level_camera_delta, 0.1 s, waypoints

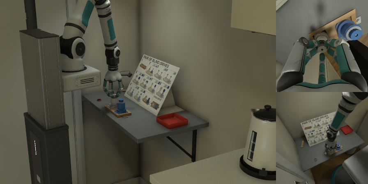R -149 697 2104, 0 100 0, -80 0 -60, 34, tips 0 -25 147, 23 -8 146, 15 20 147, -14 21 147, -24 -7 146. Base. Camera 792, 0 31 95, 100 1 0

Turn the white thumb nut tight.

R501500500500486500501t500500500i500500501m500501500r500500500l500499500 B500500500
